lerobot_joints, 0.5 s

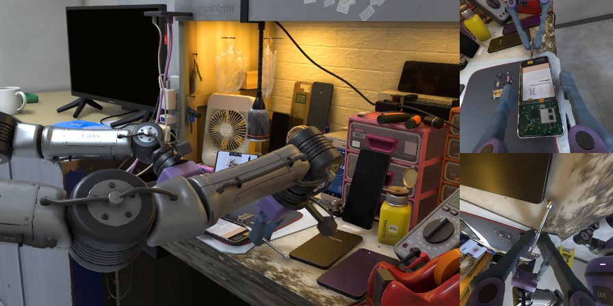R joints 74 28 -43 34 84 -95 -95, 669 -323 27, 6 56 -83, -99 -6 -12, 6. L joints 74 -16 -60 25 -81 51 -59, 652 -201 32, 16 -82 -54, -98 -19 0, 80. Torso joints 20. Camera 111 -882 386, 63 73 -26, 76 -65 2
{"right_j1.pos": 74.1, "right_j2.pos": 28.5, "right_j3.pos": -43.0, "right_j4.pos": 34.0, "right_j5.pos": 83.9, "right_j6.pos": -95.2, "right_j7.pos": -94.8, "right_grip.pos": 6, "left_j1.pos": 74.4, "left_j2.pos": -16.4, "left_j3.pos": -59.9, "left_j4.pos": 24.5, "left_j5.pos": -81.3, "left_j6.pos": 51.1, "left_j7.pos": -59.0, "left_grip.pos": 80, "t1.pos": 19.9}

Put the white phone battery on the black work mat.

{"right_j1.pos": 73.8, "right_j2.pos": 29.0, "right_j3.pos": -43.5, "right_j4.pos": 36.1, "right_j5.pos": 83.1, "right_j6.pos": -94.8, "right_j7.pos": -94.1, "right_grip.pos": 0, "left_j1.pos": 74.7, "left_j2.pos": -18.4, "left_j3.pos": -58.7, "left_j4.pos": 20.7, "left_j5.pos": -80.2, "left_j6.pos": 50.7, "left_j7.pos": -61.9, "left_grip.pos": 81, "t1.pos": 19.8}
